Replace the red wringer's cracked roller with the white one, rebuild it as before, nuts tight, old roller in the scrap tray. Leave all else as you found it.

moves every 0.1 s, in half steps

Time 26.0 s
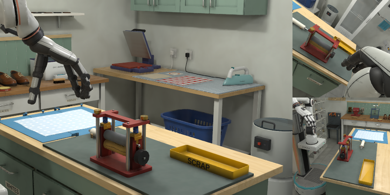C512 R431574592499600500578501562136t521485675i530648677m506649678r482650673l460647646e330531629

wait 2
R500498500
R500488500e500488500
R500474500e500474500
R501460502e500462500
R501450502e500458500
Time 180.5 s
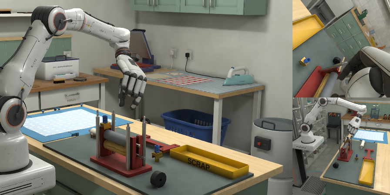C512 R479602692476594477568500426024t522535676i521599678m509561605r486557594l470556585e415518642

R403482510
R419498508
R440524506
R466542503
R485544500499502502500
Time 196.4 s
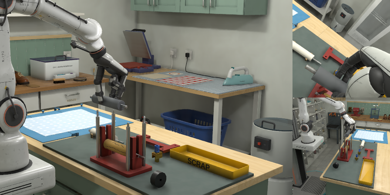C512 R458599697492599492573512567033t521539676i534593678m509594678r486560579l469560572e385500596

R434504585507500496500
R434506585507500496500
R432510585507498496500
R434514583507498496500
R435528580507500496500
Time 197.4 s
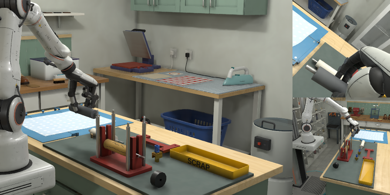C512 R429621737500600500574500568033t521539676i534593678m509594678r486560579l469560572e391504623

R495608504
R499604498
R502600493
R504592493
R505566495
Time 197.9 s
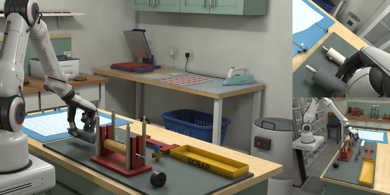C512 R428649738500600501573500568033t521539676i534593678m509594678r486560579l469560572e394512639

R503540495
R502514493
hold
R501500496
hold
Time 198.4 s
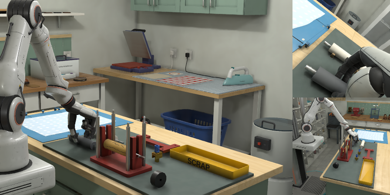C512 R428655738500600502573499568033t521539676i534593678m509594678r486560579l469560572e395514643

R499496498t506541485r499501500
hold
hold
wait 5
Rt504539486i497479493m500481492
R501500496t502520495i498490497m500491497r501500500l499500500
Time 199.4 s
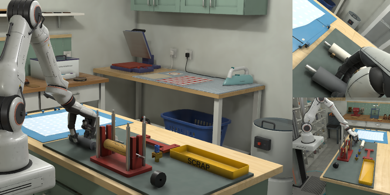C512 R428654738500600501574499568033t522539676i534593678m509593678r485561580l469560572e395514643

R501502496t500499500i500501500m499500500
Rm499501500
Rt500499500i500502500m500502500
Rt500499500i500502500m500502500r499500500l501500500
Rt500498500i500503500m500503500
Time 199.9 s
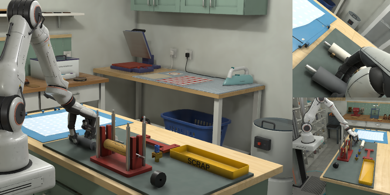C512 R428655737500600501574499568039t522536677i534596678m509596678r486561580l467560572e395514643

Rt500491500i500508500m500509500r500498506l502498505
Rt500491500i500508500m500509500r500498505l502497507
Rt500494500m500505500r500496506l501498504
Rm500501500r500498507l501497505
Rr500499506l501498504
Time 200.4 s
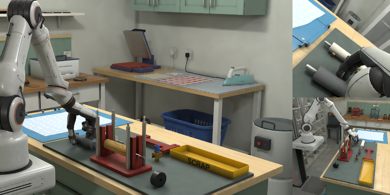C512 R428655737500600501574499568056t522528677i534605678m509605678r486557588l469556579e395514643

Rr500501505l501498504
Rr500500503l501500503
hold
R501486498
R501468498r500500501l500501501
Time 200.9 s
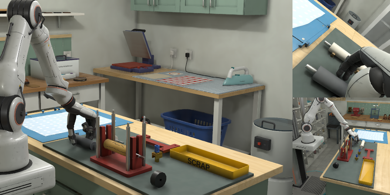C512 R428654737500600501574499568057t522527677i534605678m509605678r486557593l470555584e395513642

R499440498
R499414496
R499394498
R499392496
R501388496
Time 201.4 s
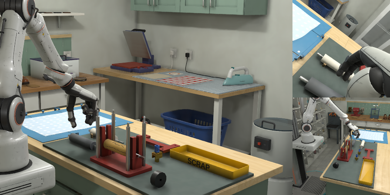C512 R428632737500600502574498567057t522527677i534605678m509605678r486557594l470555584e392506628

R506388490
R516394477499500502500
R530406458497500503500
R545428438495498505500
R556450424493498506500
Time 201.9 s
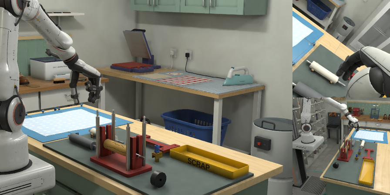C512 R434606729498600501573501568057t522527677i534605678m509605678r486557594l470555584e390502611

R564468416493500506500
R567480413493502506500
R569488410493500504500
R569488410493500504500
R567488411493500504500
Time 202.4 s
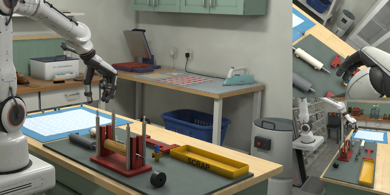C512 R451601706493600495573508568057t522527677i534605678m509605678r486557594l470555584e387500598

R567486411493500504500
R567490411493502504500
R567494413493502504500
R559510421493500504500
R548532435494500502500
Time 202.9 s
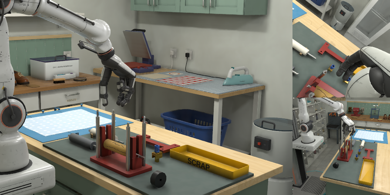C512 R469600683488599491573515567057t522527677i534605678m509605678r486557594l470555584e384500596

R530564458494500502500
R515588479
R508604492
R501602498
R499584498
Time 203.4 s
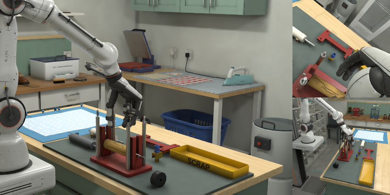C512 R473622677486598488572518567057t522527677i534605678m509605678r486557594l470555584e393501603

R498560499
R498532499
R498512499
hold
hold
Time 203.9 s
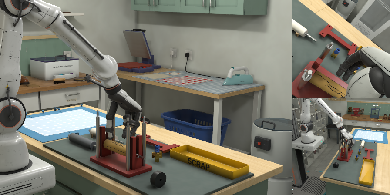C512 R473631677487598488572518567057t522527677i534605678m509605678r486557594l470555584e397501606

R500512500
R500524500
R498540499
R499544498
R499542498
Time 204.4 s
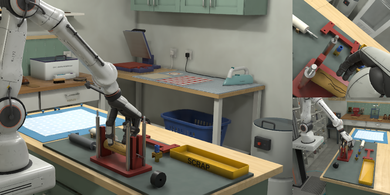C512 R473639677487598488572518567057t522527677i534605678m509605678r486557594l470555584e401503609

R500526500
R498514499
hold
R499498498
hold
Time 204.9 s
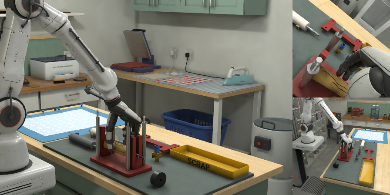C512 R473643677487598488572517567057t522527677i534605678m509605678r486557594l470555584e403503611

hold
hold
Rt500506500i500493500m500494500
Rt500512500i500488500m500489500
Rt500512500i500487500m500488500
Rt500511500i500488500m500488500
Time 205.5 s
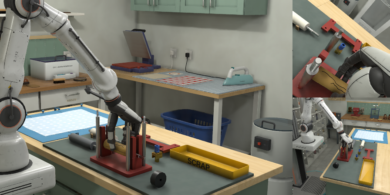C512 R473642678487599489572517567037t522537677i534595679m509595679r486557594l470555584e403503611

Rt500505499i499495499m500497499r500500499
Rt502521493i498489496m500491495r500501496l500501497
Rt503537486i497482493m499484492r500500496l501501496
Rt504541484i497478492m499481491r500500496
R499494498t504541485i497476493m499479492r500500496l501501496
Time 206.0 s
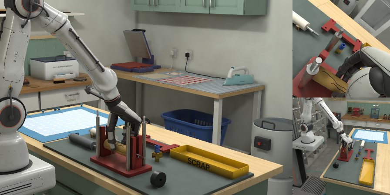C512 R473643677487598488572517567033t522540676i534594678m508594678r486557589l470557581e403503611

R499484498r500500496
R501474498r500501496l501501497
R499464498i497476492r500501496l500501497
R499462498
R499460498r499501496l500501497
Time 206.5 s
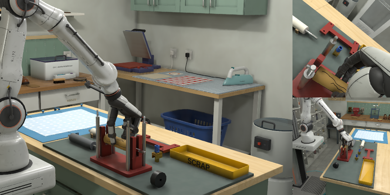C512 R473636677487599489572517567033t522540676i534594679m509594678r486558583l470558575e400502608

R499460498
R498460499r499501497l500501497
R498464499
R499464498m499479491r500502499
R499462498
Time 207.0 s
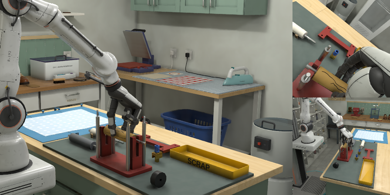C512 R474627677487599489573517567033t522539676i534594679m509594678r486560580l469560572e395501604

R499462496
R497456497
R498444499
R500428500
R500410500
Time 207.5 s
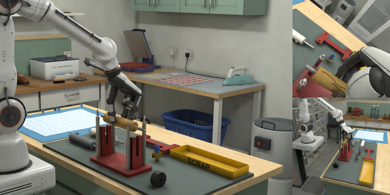C512 R473613677487599489573517567033t521539676i534593678m509594678r486560580l469560572e389501600

R501396498
R501392498
R510408499500500500500
R527432501501500498500
R548468501503500497500
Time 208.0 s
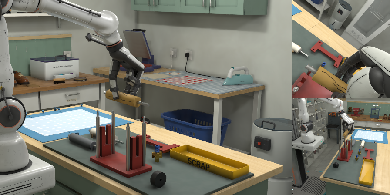C512 R477590678489599490573515567033t521539676i534593678m509594678r486560580l469560572e384500595

R569502504505500495500
R582532504505500495500
R590546502506500492500
R592550501507500490500
R592550503509500489500
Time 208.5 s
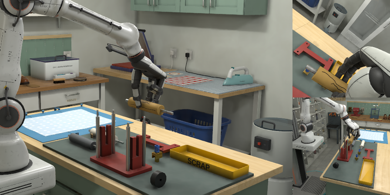C512 R500600680494600495573508568033t521539676i534593678m509594678r486560580l469560572e398502604

R592552503509500489500
R592552503509502489500t506541484i496477492r499501499
R590550502507502490500
R590548502507502488500
R590550502509502487500
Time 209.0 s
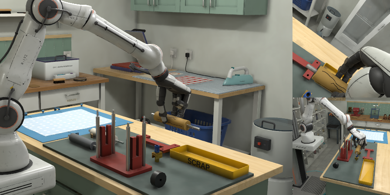C512 R526615682501600502573498568033t522539676i533594678m508593678r485561579l469560572e418508613

R590550502509500489500
R590550504509500489500
R592550503509502487500
R588548504509502487500
R586546503507502490500
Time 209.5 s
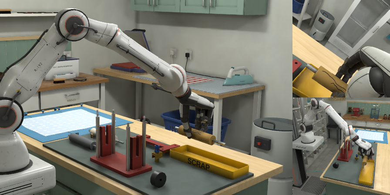C512 R551630684508599509573488567033t522539676i533594678m508593678r485561579l469560572e439520617

R576546504507502490500
R555546503
R529540500504500493500
R511534501
R501524502
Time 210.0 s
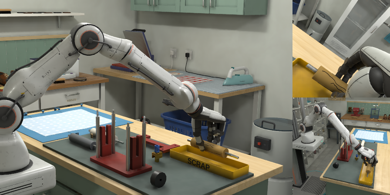C512 R562643685512599512572483567033t522539676i533594678m508593678r485561579l469560572e450532619

R496508501
hold
Rt504541484
R498496501500502500500
hold
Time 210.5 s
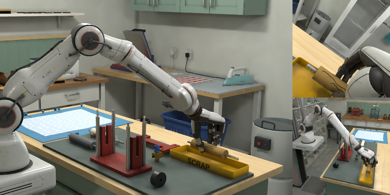C512 R562643685512598513573482566033t522539676i533593678m508593678r485561579l469560572e451532620

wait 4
R496494499
hold
R496494499
hold
hold
R487504499499496498500t503541485
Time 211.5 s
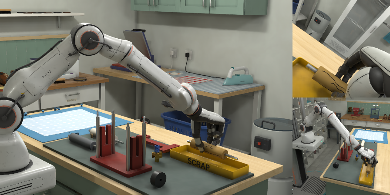C512 R561643685512598513573482566033t522539676i533593678m508593678r485561579l469560572e450532620

R479516500498492499500
R484530500
R494536500
R498534499
R498522499
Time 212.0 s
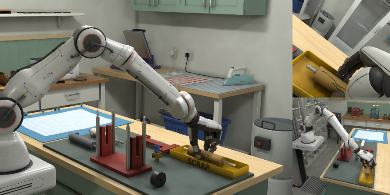C512 R559652685512599512570483569033t522539676i533593678m508593678r485561579l469560572e452535621

R498506499
hold
hold
R498496499t502532490i498483495m500485494
Rt501511497i499494498m500495498
Rt500499500i500501500m500501500
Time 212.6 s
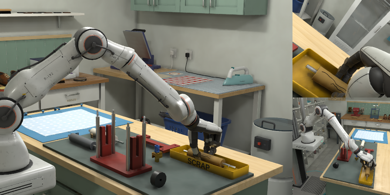C512 R559653685512599512570483569035t521538677i533594678m509594678r485561579l469560572e453536621

Rt500499500
Rt500499500i500502500m500502500
Rt500499500i500502500m500502500
Rt500495500i500505500m500505500r500499502l500499502
R498500499t500491500i500510500m500510500
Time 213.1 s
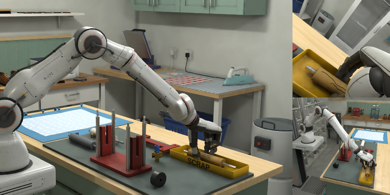C512 R559653685512598512570483569045t521533677i534599678m509599678r485560581l468559573e453535621

Ri500508500m500508500r500497508l501497507
Rt500496500r500498506l501498504
Rm500504500l501498507
Rt500496500m500505500r500500503l501499506
Rt500495500
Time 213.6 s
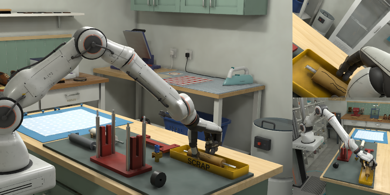C512 R559653685512599512570483569052t521531676i533605678m509603677r486558589l469556583e453535621

Ri500501499m501505501r500500503
Rt500494500r500500503l501500502
Rt500494501m501506502r500500503
R498498499t500493501r500500503
R498482499t500493501
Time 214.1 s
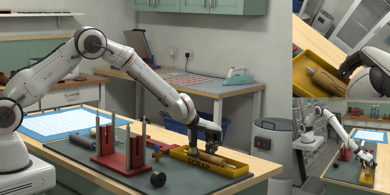C512 R559652685512598512570483569055t521529677i534605677m509605678r486558593l470555585e453535621

R496462501t500493501i500500501m500506502
R489434505
R479416514t500502499m499498499
R460422528t500504500m499496499
R441442541499500502500t500504500
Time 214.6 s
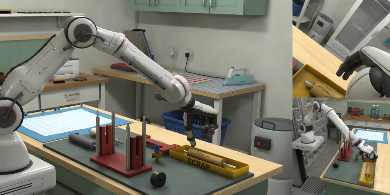C512 R553635689513598512570483569059t521526677i533605678m509606678r486558594l470555585e445526620

R424468554497500503500
R415486561497500503500
R411500562497500505500
R411500562497500505500
R413502560497500503500
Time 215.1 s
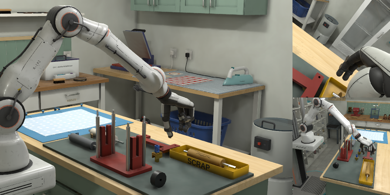C512 R530633705510599509571486569057t521527677i533605678m509605678r486558594l470555585e432518625

R419502558497500503500
R425502552
R434500547499500504500
R441500541499500504500
R445500540497500505500
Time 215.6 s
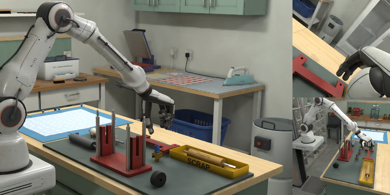C512 R511634718508599507572489569057t521527677i533605678m509605678r486558594l470555585e424515629

R442500539
R439498542499502502500
R430500548499502502500
R424502554497500503500
R417502558497500503500
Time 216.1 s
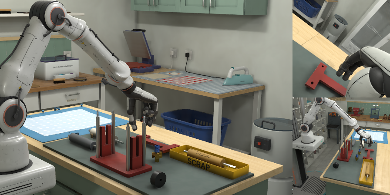C512 R493634731506600504572493569057t521527677i533605678m509605678r486558594l470555585e417514634

R413502560499500504500
R413502560499500504500
R413504560497502505500
R413502560
R411502562499500502500
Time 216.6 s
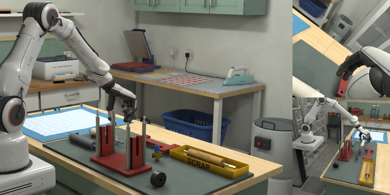C512 R469635748503600502574496568057t521527677i533605678m509605678r486558594l470555585e409516641

R413502560497500505500
R418504556
R434512545499500502500
R452526530499500502500
R475532515
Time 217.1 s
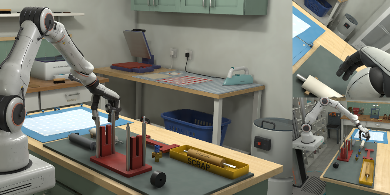C512 R451640760501600499574500567057t521527677i533605678m509605678r486558594l470555585e404520650

R489534505
R499518498
R501504496
hold
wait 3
R501498498
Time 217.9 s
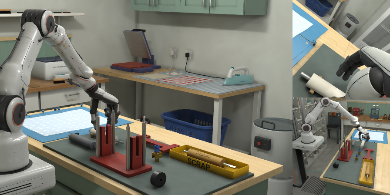C512 R450644760500600500574500567057t521527677i533605678m509605678r486558594l470555585e404522652

R503498495
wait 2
R499496498
hold
R497504497
R493514496
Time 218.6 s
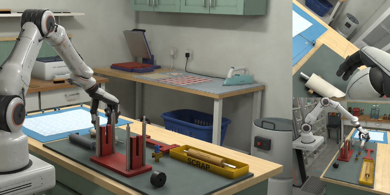C512 R451644760500600500574500567057t521527677i533605678m509605678r486558594l470555585e404522652

R490528494500498500500
R493542496
R496546495
R499534496
R499518496
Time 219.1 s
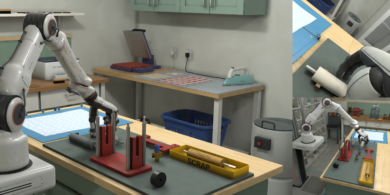C512 R449654760500600500573500568057t521527677i533605678m509605678r486558594l470555585e405525656

hold
hold
hold
hold
Rt500503500i500496500m500497500
Rt500509500i500491500m500491500
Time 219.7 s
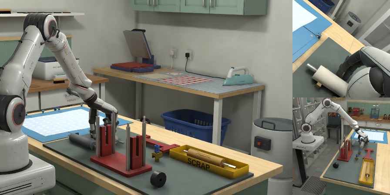C512 R449655760500600500573500568053t521529677i533603678m509603678r486558594l470555585e405526656

Rt500513500i500487500m500488500
Rt500512500i500487500m500487500
Rt500503499i500498499m500497499
Rt501514495i499493497m500495496r500500498l500500498
Rt503531490i498486495m500488494r500500496l501500496
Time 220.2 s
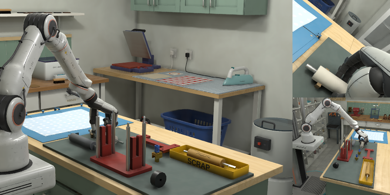C512 R449655760500600500573500568035t522538676i534595678m509595677r486557592l470555584e405526656

Rt504541484i497479493m499481492r500500496
R501492498t504539485r500500496l501501496
R501476498t504540485i497477493m499480492r500500496l501501496
R501454498r500501496
R499428498r500501496l500501497
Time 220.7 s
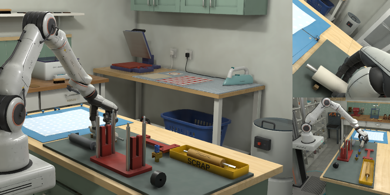C512 R449649760500600500573500568033t521540676i534594678m509594677r486558586l470557578e405524654

R499410498r500501496l500501497
R499402498
R499402498i497478493r500501496l500501497
R502402491
R503404482
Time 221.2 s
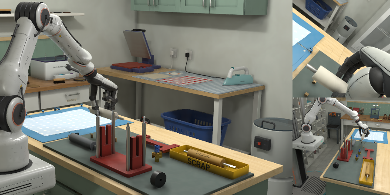C512 R449624759501600500573499568033t521540676i534594678m509594677r486559580l469558573e401516644

R508406471499500502500r499502499l500501499
R513410457
R518420439497500503500
R520432422495500504500
R526450408495500505500
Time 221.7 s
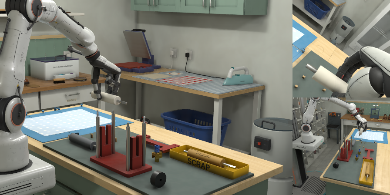C512 R453604744498600498573502568033t521540676i534594678m509594677r485560580l469559573e399507629

R528462401495500505500
R531476396493500506500
R531482396493500504500
R531484394493500504500
R531482394493500504500
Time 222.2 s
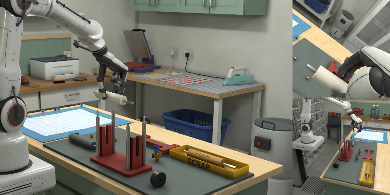C512 R462599716494600494573508568033t521540676i534594678m509594677r485560580l469559573e394502611

R532482391493500504500
R532484390493500506500
R532486391493500506500
R533492393493502504500
R530512405
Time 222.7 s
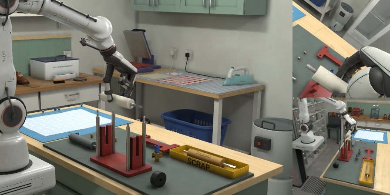C512 R470597688489599491573514567033t521540676i534594678m509594677r485560580l469559573e387500598

R523536419495500504500
R516564446
R511580466494500502500
R504570484
R500546494
